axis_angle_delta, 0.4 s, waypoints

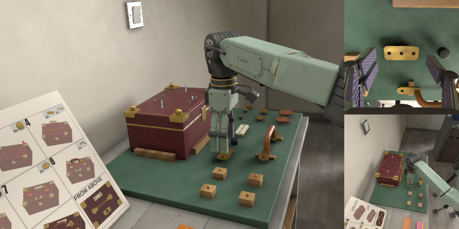R 603 139 869, 0 0 -100, 5 -100 0, 83. Camera 333 851 1223, 48 -81 -34, -87 -48 -8

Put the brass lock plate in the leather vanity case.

position: 0.0 0.0 -2.6; rotation: 0.00 0.00 -1.00 0.5
